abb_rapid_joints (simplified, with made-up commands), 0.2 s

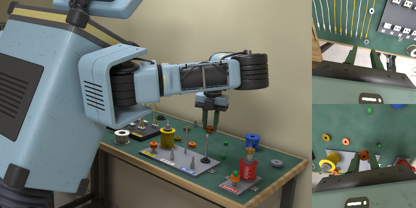R joints 126 43 -108 102 -86 77 -143, 515 -218 105, 1 0 -100, 36 -93 0, 27. L joints 131 82 -100 132 94 -92 50, 360 365 161, -1 0 -100, 0 -100 0, 39. Torso joints 396. Base. Camera -593 -968 605, 70 64 -30, 68 -73 3
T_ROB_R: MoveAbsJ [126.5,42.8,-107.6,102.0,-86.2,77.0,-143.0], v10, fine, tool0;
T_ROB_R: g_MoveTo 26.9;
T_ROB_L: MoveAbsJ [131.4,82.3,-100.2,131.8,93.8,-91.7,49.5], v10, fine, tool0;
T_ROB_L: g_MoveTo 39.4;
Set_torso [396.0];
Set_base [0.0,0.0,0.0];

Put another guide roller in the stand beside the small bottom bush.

T_ROB_R: MoveAbsJ [130.0,48.4,-106.3,111.2,-84.8,80.5,-139.6], v300, fine, tool0;
T_ROB_R: g_MoveTo 0.0;
Set_base [-0.2,-0.1,0.0];
